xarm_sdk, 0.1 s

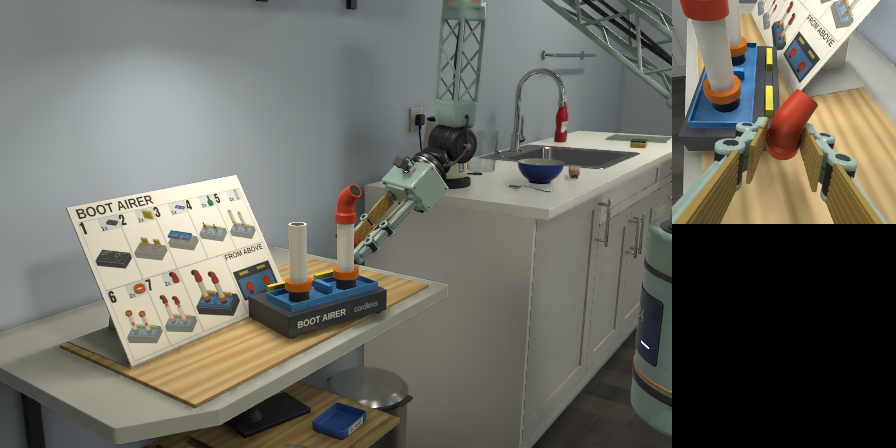R 691 -226 108, 60 49 -64, 63 -77 0, 42. Base. Camera 486 1211 518, 17 -96 -24, -99 -17 0
arm.set_servo_cartesian([690.9, -225.9, 108.3, 179.7, -50.3, 39.5])
arm.set_gripper_position(201)
base.move(0.0, 0.0, 0.0)

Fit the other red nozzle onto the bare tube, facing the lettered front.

arm.set_servo_cartesian([704.4, -216.2, 135.4, 179.6, -52.3, 52.0])
arm.set_gripper_position(159)
base.move(-0.1, -0.1, 0.0)
